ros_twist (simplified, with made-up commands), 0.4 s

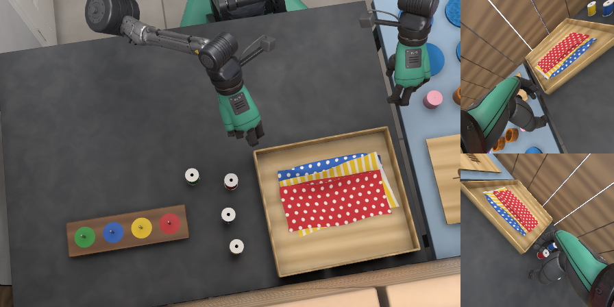R 540 -173 128, 0 0 -100, 98 18 0, 45, tips 15 17 124, 24 77 126, 6 77 125, -10 40 66, -21 39 59. L 541 173 123, -1 0 -100, -99 17 1, 46, tips 15 -16 124, 24 -77 125, 6 -77 125, -10 -40 66, -21 -39 59. Base. Camera 879 -313 1327, -23 7 -97, 27 96 1

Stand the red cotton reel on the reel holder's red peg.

right_twist: {linear: {x: 0.000, y: 0.000, z: 0.000}, angular: {x: 0.00, y: 0.00, z: 0.00}}
right_gripper: {position: 0.045}
right_thumb: {thumb_x: 0.000, thumb_y: 0.000, thumb_z: 0.000}
right_index: {index_x: 0.000, index_y: 0.000, index_z: 0.000}
right_middle: {middle_x: 0.000, middle_y: 0.000, middle_z: 0.000}
right_ring: {ring_x: 0.000, ring_y: 0.000, ring_z: 0.000}
right_little: {little_x: 0.000, little_y: 0.000, little_z: 0.000}
left_twist: {linear: {x: -0.001, y: 0.000, z: 0.000}, angular: {x: 0.00, y: 0.00, z: 0.00}}
left_gripper: {position: 0.046}
left_thumb: {thumb_x: 0.000, thumb_y: 0.000, thumb_z: 0.000}
left_index: {index_x: 0.000, index_y: 0.000, index_z: 0.000}
left_middle: {middle_x: 0.000, middle_y: 0.000, middle_z: 0.000}
left_ring: {ring_x: 0.000, ring_y: 0.000, ring_z: 0.000}
left_little: {little_x: 0.000, little_y: 0.000, little_z: 0.000}
cmd_vel: {linear: {x: 0.001, y: 0.000}, angular: {z: 0.057}}
